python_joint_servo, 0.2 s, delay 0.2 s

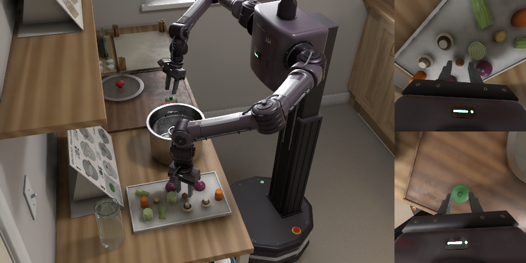R joints 100 85 -123 119 -54 -12 -82, 410 -345 75, 25 9 -96, 35 -93 0, 40. L joints 84 35 -105 68 -71 2 -17, 567 257 41, 0 0 -100, 64 -77 0, 39. Torso joints 812. Base. Camera 944 1296 1263, -29 -71 -64, -93 37 1
right.servo_j([1.753, 1.486, -2.143, 2.072, -0.941, -0.218, -1.436])
right.gripper.move(0.040)
left.servo_j([1.465, 0.616, -1.840, 1.180, -1.233, 0.042, -0.290])
left.gripper.move(0.039)
torso.move(0.812)
base.move(0.000, 0.000, 0.000)

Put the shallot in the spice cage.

left.servo_j([1.433, 0.600, -1.847, 1.147, -1.203, 0.037, -0.302])
left.gripper.move(0.000)
